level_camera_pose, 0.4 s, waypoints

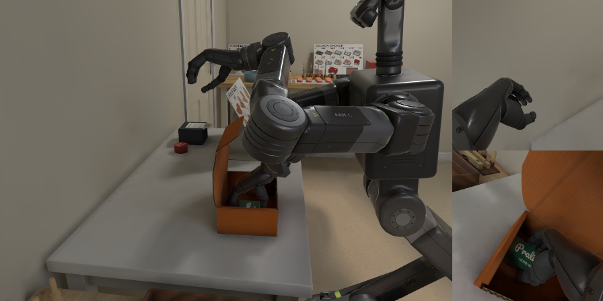R 55 504 859, 0 100 0, -99 0 12, 53, tips 16 13 124, 21 81 125, 4 81 125, -12 81 122, -27 88 110. L -72 159 943, -62 77 13, 75 63 -18, 21, tips 15 -28 124, 21 -65 125, 4 -65 125, -13 -66 122, -27 -67 109. Base. Camera 1330, 0 35 94, 100 1 0
R514626465500600500401500512053t500500500i500500500m500500500r500500500l500500500 L482540486438577513575563482021t500500500i500500500m500500500r500500500l500500500 B500500500

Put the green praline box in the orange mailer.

R514626465500600500401500511055t500499500i500501500m500501500r500502500l500501500 L482540486438577513575564482022m500499500
